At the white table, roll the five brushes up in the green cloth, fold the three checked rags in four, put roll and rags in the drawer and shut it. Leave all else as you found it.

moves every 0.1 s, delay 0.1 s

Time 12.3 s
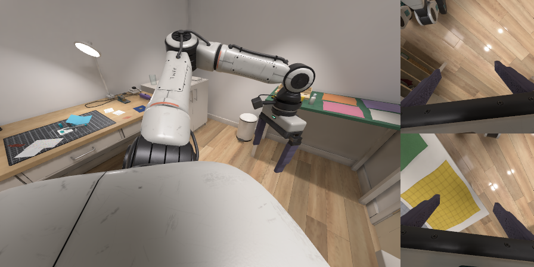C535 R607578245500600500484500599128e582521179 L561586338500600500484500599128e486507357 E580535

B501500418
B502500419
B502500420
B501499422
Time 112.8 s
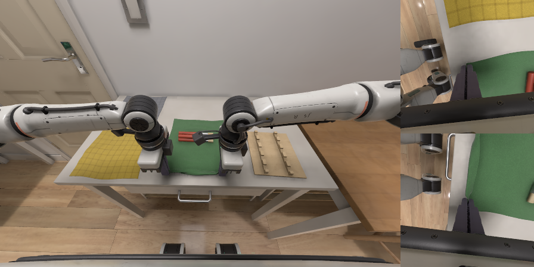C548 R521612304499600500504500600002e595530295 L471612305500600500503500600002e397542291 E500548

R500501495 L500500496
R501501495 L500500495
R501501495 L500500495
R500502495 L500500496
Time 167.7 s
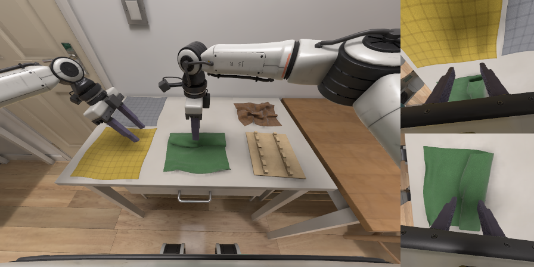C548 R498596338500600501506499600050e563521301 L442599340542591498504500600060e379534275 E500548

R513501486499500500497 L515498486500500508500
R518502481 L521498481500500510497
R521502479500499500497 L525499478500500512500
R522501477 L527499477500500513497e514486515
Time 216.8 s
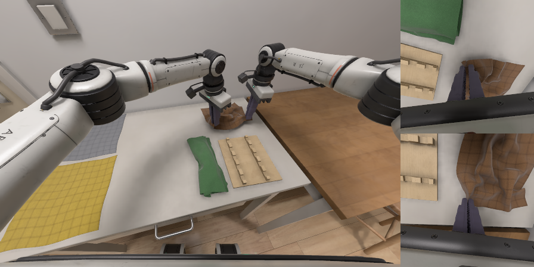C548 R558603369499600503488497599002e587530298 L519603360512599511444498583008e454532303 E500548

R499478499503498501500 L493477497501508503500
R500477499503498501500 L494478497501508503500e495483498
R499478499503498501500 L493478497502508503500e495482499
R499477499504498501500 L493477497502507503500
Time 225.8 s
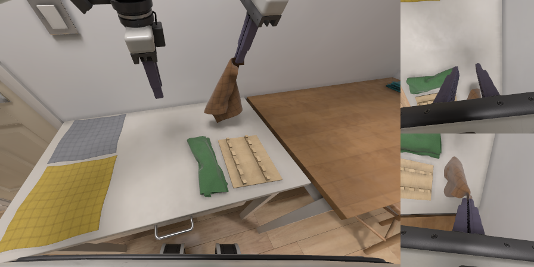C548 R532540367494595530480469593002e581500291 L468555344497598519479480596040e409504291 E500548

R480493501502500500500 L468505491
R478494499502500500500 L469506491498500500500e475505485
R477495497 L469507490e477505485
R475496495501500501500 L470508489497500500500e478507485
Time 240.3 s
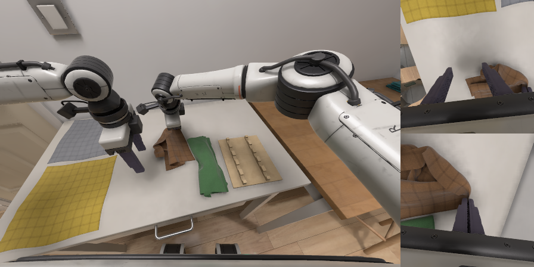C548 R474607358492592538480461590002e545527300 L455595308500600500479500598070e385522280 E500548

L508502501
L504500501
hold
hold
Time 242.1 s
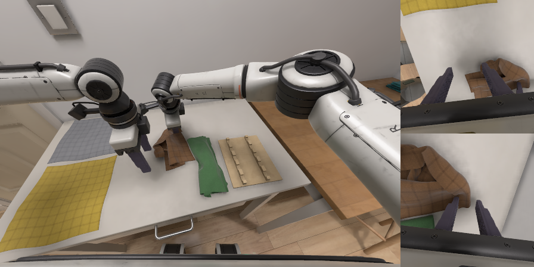C548 R474607358492592538480461590040e545527300 L458596309500600500479500598062e388522283 E500548

R504485492496501499500 L480498498
R506486488495500499500 L479498499500500500492
R510490480492500499500 L481498499
R513494473490500498500 L484499500500500501494
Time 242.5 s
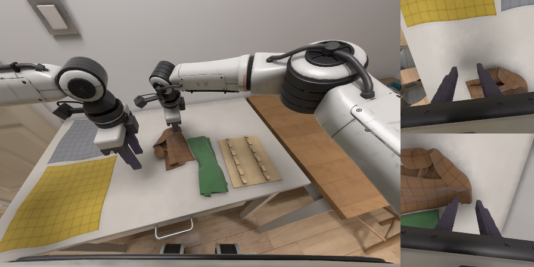C548 R476601354493595531480468593040e548523301 L449595308501600500479500598046e380524275 E500548

R515497469489500497500 L485500500e491500489
R516499468489500497500 L486500500e491500489
R517499467489500497500 L487500499e493500490
R517500467489500497500 L488500499
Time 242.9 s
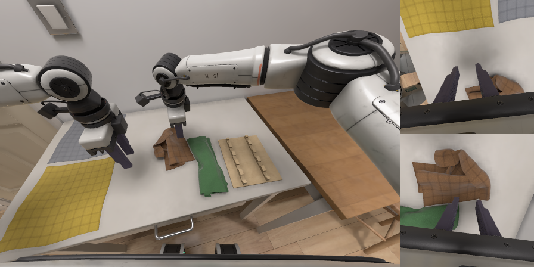C548 R482599342496598518479482596040e553521301 L443595308500600500479500598040e378524272 E500548

R515502470489500498500 L489500500
R512505475491500498500 L490500500
R508511483494500498500 L493500500
R505516489
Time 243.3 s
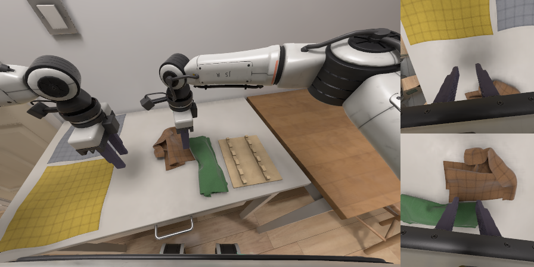C548 R488600328499600503479497598040e558521301 L438594308500600500479500598040e375524268 E500548

R503517494
R502514497
R501509498
hold
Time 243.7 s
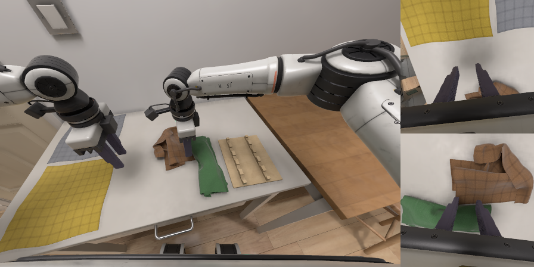C548 R490607325500600500479500598040e560524302 L438594308500600500479500598040e375525267 E500548

R500501500
hold
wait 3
R500501500
R500503500
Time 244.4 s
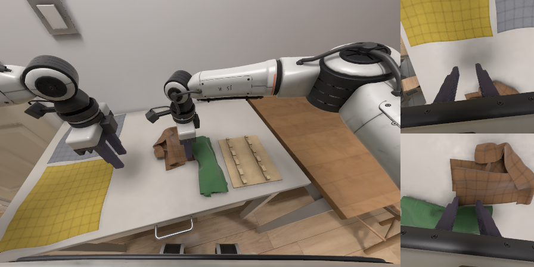C548 R490608325500600500479500598040e560525302 L438594308500600500479500598040e375525267 E500548

R500506500
R500509500499500500500
R500510500
R500509500
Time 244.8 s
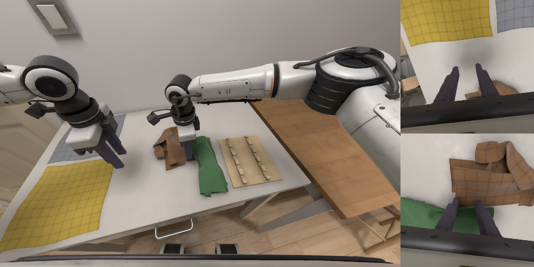C548 R490611325500600500479501598040e559526302 L438594308500600500479500598040e375525267 E500548

R500506501
R500504501
hold
hold
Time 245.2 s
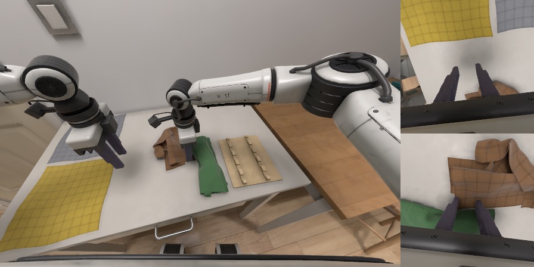C548 R490613325500600500479501598040e559528302 L438594308500600500479500598040e375525267 E500548

hold
R500500500
R500502500
hold
R500502500
hold
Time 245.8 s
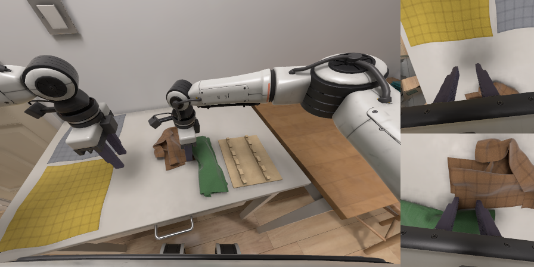C548 R490614325500600500479500598040e559528302 L438594308500600500479500598040e375525268 E500548

R500503500
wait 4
R500502500500500500492
hold
R500503500
hold
R500503499500500500492
hold
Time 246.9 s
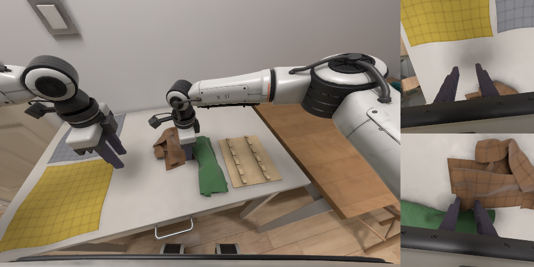C548 R490614325500600500479500598032e559528302 L438594308500600500479500598040e375525268 E500548

R501502500500500500492
hold
R500503500500500500493
hold
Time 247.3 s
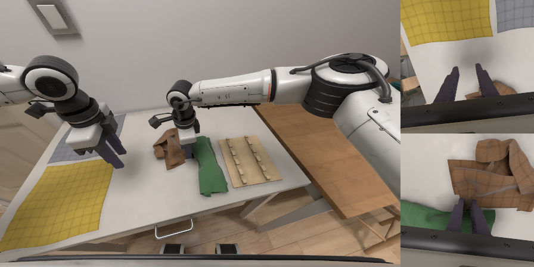C548 R490614325500600500479500598010e559528302 L438594308500600500479500598040e375525268 E500548

R500503500500500500496
hold
R501503500500500500497
hold
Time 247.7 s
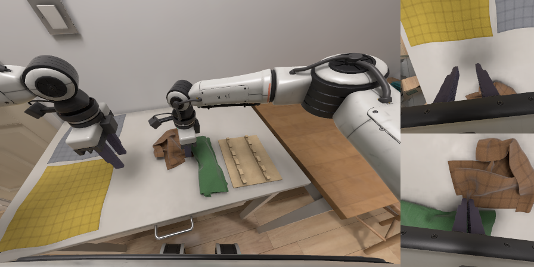C548 R490614325500600500479500598003e559528302 L438594308500600500479500598040e375525268 E500548

hold
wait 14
R501501500 L500501501
R502496500
R503490500 L500501500
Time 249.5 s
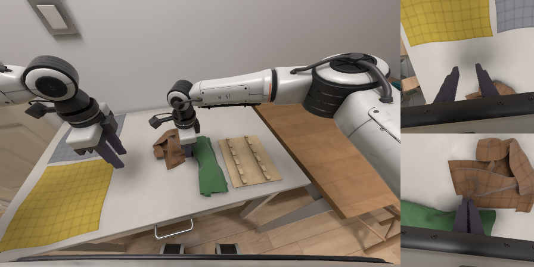C548 R490613325500600500479500598002e560528302 L438594308500600500479500598040e375525268 E500548

R504484499499500501500 L500501500500499499500
R505481499 L499502500
R506481500 L500502500
R506481500500500501500 L501502500
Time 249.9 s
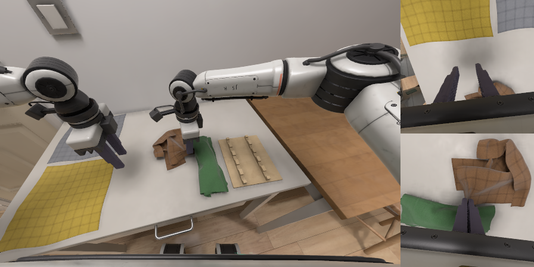C548 R492607325498600499479500598002e562525302 L437595308501600500478501598040e374525267 E500548

R507483500 L504503501
R510487500499500502500 L508503502
R514491501499500502500 L514504503
R516495501499500502500 L519505505
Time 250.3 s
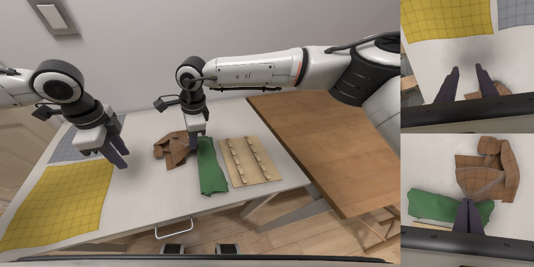C548 R496600325496600499479500598002e568522301 L440596309500600499478501598040e376525269 E500548

R517497501499500503500 L521506505
R518497501499500503500 L521506505501500500500
R519498501499500503500 L521505505
R519498501499500502500 L522505505e515498517
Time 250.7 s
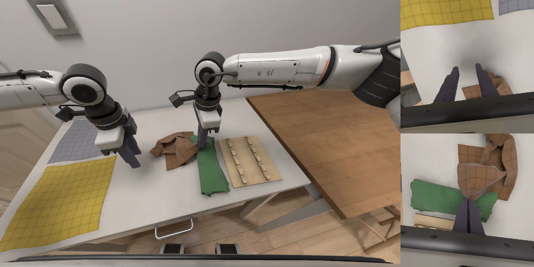C548 R504598325492600498479500598002e577521299 L449599311500600500478500598040e381525276 E500548

R518498502499500502500 L522505505e517496517
R518497502499500503500 L522506505
R518497501499500503500 L522506505
R518498501499500503500 L521505505
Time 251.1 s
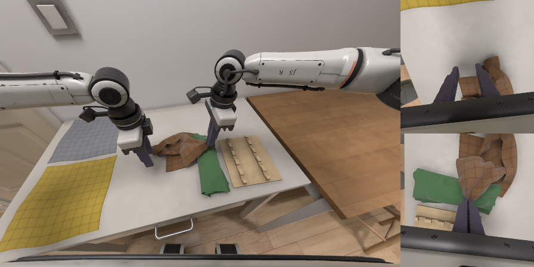C548 R512597326487599497479500598002e587522297 L459601313500600500478500598040e389524284 E500548

R515498501499500502500 L517504504
R512498501 L514504503
R507499500500500501500 L509502502
R504500500 L504501501
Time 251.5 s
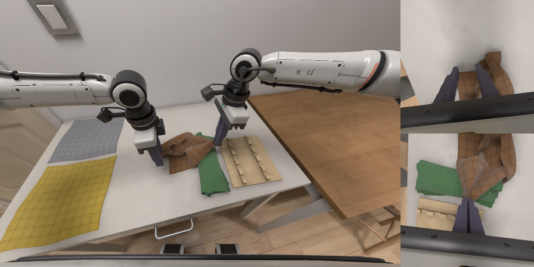C548 R518596326484599496479500598002e595523293 L466603314500600500478500598040e396525290 E500548

hold
hold
hold
L501500500
L502501500
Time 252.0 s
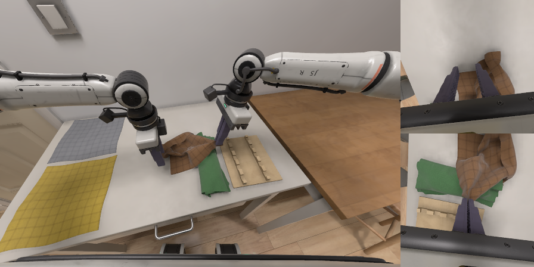C548 R518596326484599496479500598002e595523293 L467603314500600500478500598040e396525290 E500548

L507503499
L511505498
L516507497
L518508497
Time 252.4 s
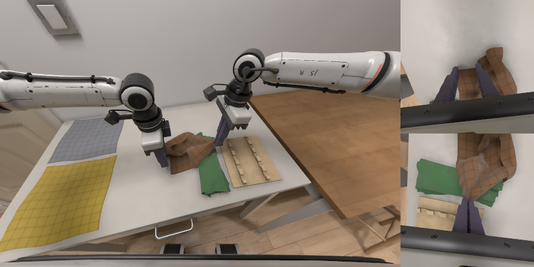C548 R518596326484599496479500598002e595523293 L470605314500600500478500598040e398526292 E500548

L517509497
L513510498
L508511498e509503505
L504511499e503502502
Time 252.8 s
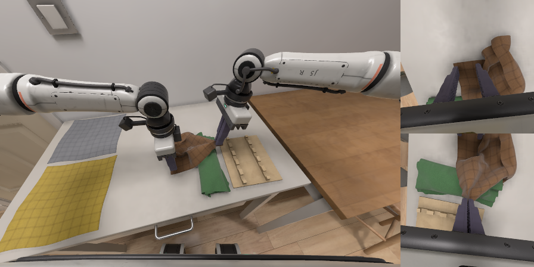C548 R518596326484599496479500598002e595524293 L477610312500600500478500598040e405528296 E500548

R500500500 L501510500e501504501
L500508500e502503501
L500505500500501500500e502503501
Le500501500
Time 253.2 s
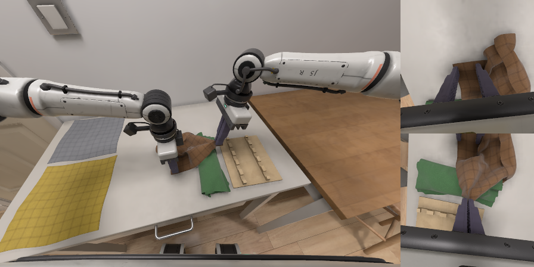C548 R518596326484599496479500598002e595523293 L478613312500600500479500598040e406529296 E500548

hold
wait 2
L500501500
L500502500
L500502500
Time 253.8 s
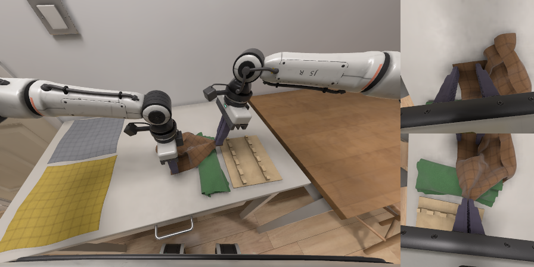C548 R518596326484599496479500598002e595523293 L478614312500600500479500598040e406529296 E500548

L501502500
hold
L500502500
L500503500
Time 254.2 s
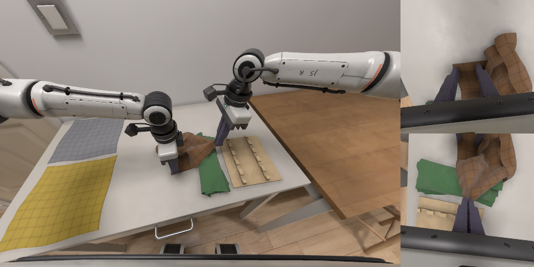C548 R518596326484599496479500598002e595523293 L478614313500600500479500598040e406530297 E500548

hold
hold
L500503500500500500492
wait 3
L500502499499500500492
hold
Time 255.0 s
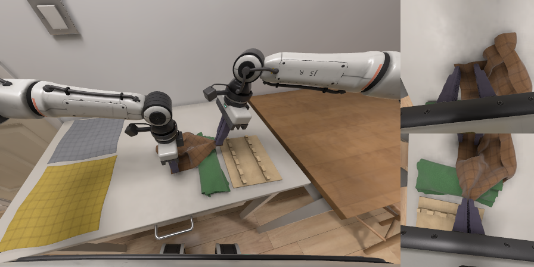C548 R518596326484599496479500598002e595524293 L478614313500600500479500598025e406530297 E500548

L499503500500500500492
hold
L499503499500500500493
hold
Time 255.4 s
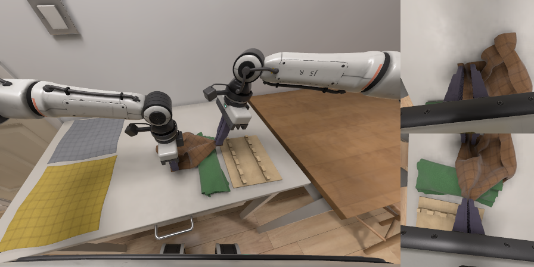C548 R518596326484599496479500598002e595524293 L478614313500600500479500598017e406530297 E500548

L499503499499500500496
hold
L499503500500499500497
hold
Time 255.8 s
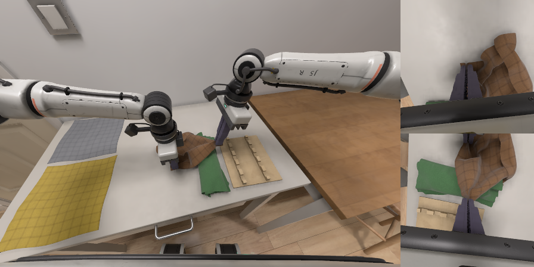C548 R518596326484599496479500598002e595524293 L478614312500600500479500598003e406530297 E500548

hold
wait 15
R500499500 L498500500
R500498500 L497497499
R500496499500500499500 L496492499
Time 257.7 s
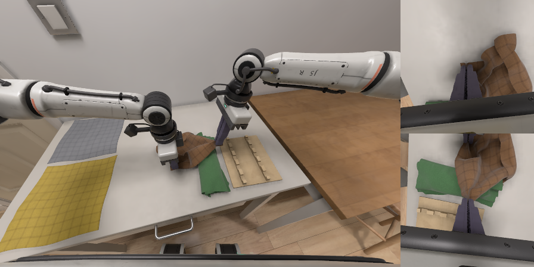C548 R518596326484599496479500598002e595523293 L477614312500600500479500598003e406530296 E500548

R500494498 L495487498
R500493498500500499500 L494483498
R500493498500500499500 L493481498
R499493497501500499500 L493480497
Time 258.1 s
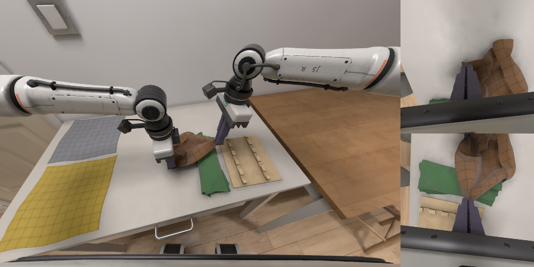C548 R518594325485599496479501598002e595522293 L475609312501600500479500598003e403527295 E500548

R499492497501500498500 L493480498
R500491497 L492480497499501501500
R499491497500500499500e498491499 L491480497
R497490495501500499500 L491480495500500501500
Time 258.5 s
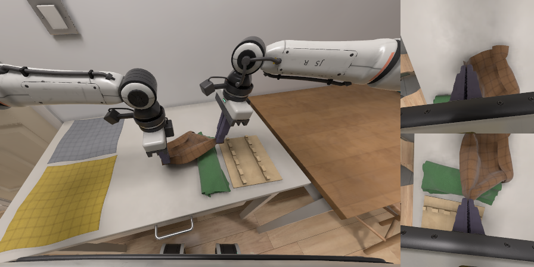C548 R518590324487599497479500598002e594520293 L472600310500600500479500598003e400523292 E500548

R494488493 L490480494501500500500
R492487491502500498500 L488480493502500500500
R490485490502500498500 L486479491502500501500e487488487
R488483488503500499500 L485479489502500501500e488487486
